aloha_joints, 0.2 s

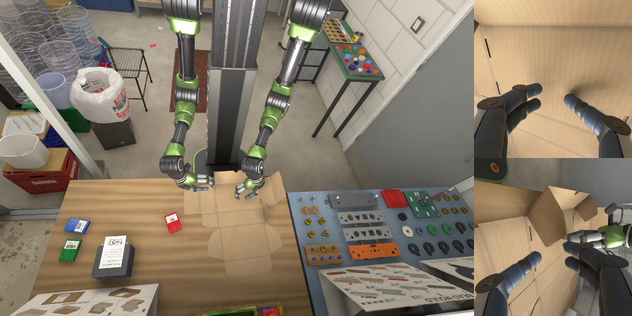R joints 12 -2 87 16 -85 -104, 442 -152 883, 3 83 -56, -6 56 82, 30, tips 0 -24 146, 12 23 147, -12 23 146. L joints -28 7 75 -21 -85 -58, 480 15 828, 13 -35 -93, 4 94 -34, 30, tips 0 24 145, 12 -23 147, -12 -24 147. Torso joints 767. Base. Camera 927 -197 1853, -54 17 -82, 13 98 12
[-0.484, 0.123, 1.313, -0.366, -1.491, -1.014, 0.24, 0.000, 0.024, 0.145, 0.012, -0.023, 0.147, -0.012, -0.024, 0.147, 0.206, -0.037, 1.522, 0.279, -1.487, -1.820, 0.24, 0.000, -0.024, 0.146, 0.012, 0.023, 0.147, -0.012, 0.023, 0.146, 0.767, 0.000, 0.000, 0.000]

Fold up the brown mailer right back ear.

[-0.476, 0.123, 1.278, -0.357, -1.453, -1.013, 0.44, 0.000, 0.050, 0.148, 0.012, -0.023, 0.147, -0.012, -0.024, 0.147, 0.234, 0.171, 1.248, 0.255, -1.454, -1.854, 0.24, 0.000, -0.024, 0.146, 0.012, 0.023, 0.146, -0.012, 0.023, 0.146, 0.766, 0.000, 0.000, 0.000]
